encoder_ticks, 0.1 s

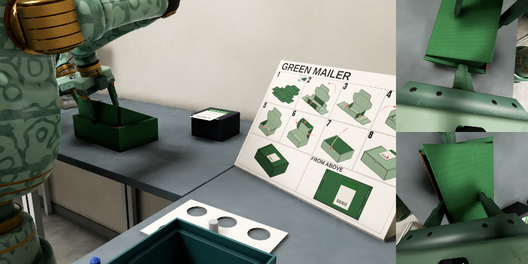R joints 108 5 -113 115 99 -86 53, 380 11 102, 29 -1 -96, 95 -7 29, 79. L joints 51 54 -60 123 98 -76 -15, 399 126 83, 9 -55 -83, -99 4 -14, 0. Torso joints 342. Base. Camera -390 -905 392, 77 56 -30, 59 -81 -1
3274,2109,760,3362,3176,1071,2651,79,2633,2660,1369,3444,3166,1182,1876,0,342,0,0,2048

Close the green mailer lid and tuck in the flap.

3274,2100,752,3365,3161,1067,2669,78,2629,2654,1361,3436,3155,1176,1877,0,341,0,0,2048
